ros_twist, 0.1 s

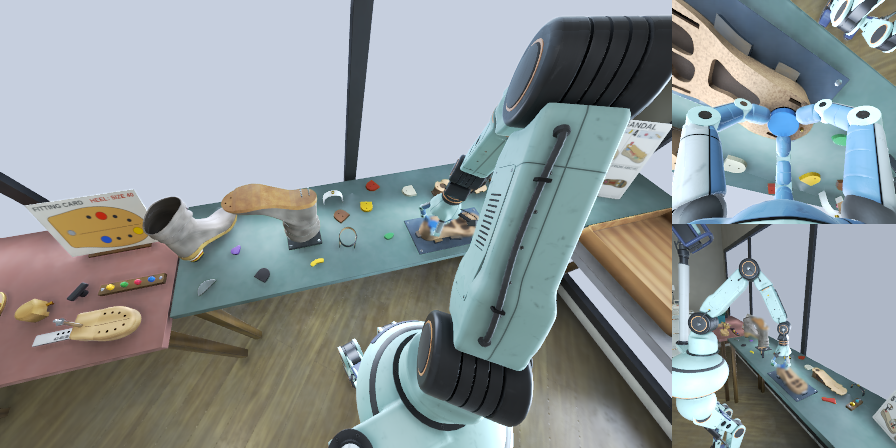R 303 -292 57, 0 1 -100, 17 99 1, 32, tips 0 -25 132, 21 11 132, -21 11 132. Base. Camera 37 183 717, 51 -21 -84, -38 -93 0

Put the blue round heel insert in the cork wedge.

twist: {linear: {x: 0.000, y: 0.000, z: -0.003}, angular: {x: 0.00, y: 0.00, z: 0.00}}
gripper: {position: 0.037}
thumb: {thumb_x: 0.000, thumb_y: -0.029, thumb_z: 0.001}
index: {index_x: 0.020, index_y: 0.010, index_z: 0.005}
middle: {middle_x: -0.020, middle_y: 0.010, middle_z: 0.005}
cmd_vel: {linear: {x: 0.000, y: 0.000}, angular: {z: 0.00}}
